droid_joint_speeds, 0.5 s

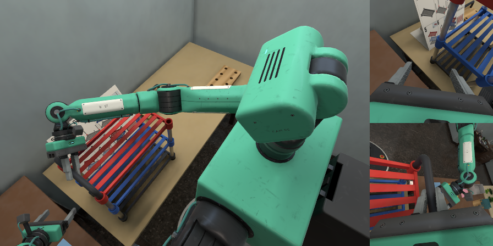R joints 72 -17 -60 46 -75 91 -134, 536 283 402, -59 53 -60, 0 75 66, 19. L joints 9 65 -19 98 -78 48 -52, 572 406 233, 46 -60 -65, -78 -62 1, 90. Torso joints 721. Base. Camera 83 291 1074, 33 -47 -82, -82 -57 0

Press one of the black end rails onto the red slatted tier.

[0.04, 0.02, 0.02, 0.07, 0.02, 0.01, 0.08, 1.00, -0.02, 0.01, 0.01, 0.02, 0.00, -0.02, 0.01, 0.19, 0.002, 0.000, 0.000, 0.000]
